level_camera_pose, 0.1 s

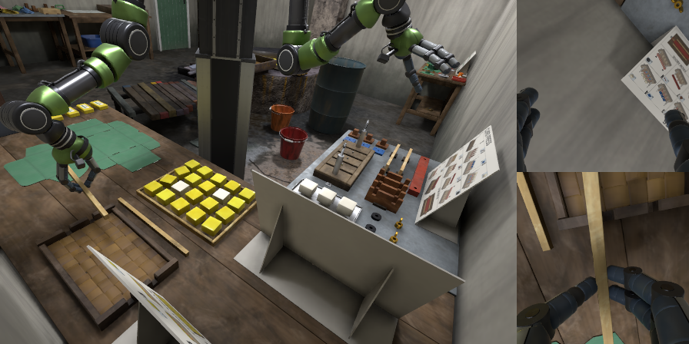R -467 526 585, -5 100 -5, -67 -7 -74, 7, tips 0 -13 145, 12 11 147, -12 11 147. L 473 140 686, 60 56 -57, 19 59 79, 126, tips 0 75 145, 12 -74 147, -12 -74 147. Base. Camera 622, 6 58 81, 99 -11 0
R383631396495600495433493426007t500500500i500500500m500500500 L618535421560556443519559579126t500500500i500500500m500500500 B500500500

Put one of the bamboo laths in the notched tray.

R385631397496600494450493413000t500510496i500491496m500491496 L618535422
